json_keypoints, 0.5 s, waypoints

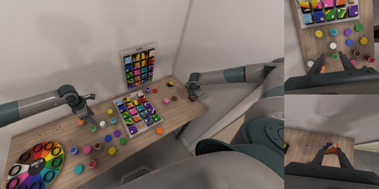R 480 -626 883, 5 -37 -93, -99 -11 -1, 49. L 558 128 944, 1 -10 -99, -100 -10 0, 62. Base. Camera 126 -32 1586, 59 -25 -77, -39 -92 0
{"right": {"points": [474.3, -581.8, 994.3, 514.4, -622.3, 883.1, 445.7, -630.0, 882.7]}, "left": {"points": [556.0, 139.7, 1063.5, 516.6, 123.7, 944.0, 598.4, 131.6, 944.2]}, "base": [0.0, 0.0, 0.000]}

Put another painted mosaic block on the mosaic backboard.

{"right": {"points": [499.3, -477.1, 1008.4, 496.0, -530.3, 896.9, 448.9, -494.7, 897.0]}, "left": {"points": [556.4, 140.7, 1063.1, 517.0, 124.6, 943.6, 598.7, 132.5, 943.8]}}
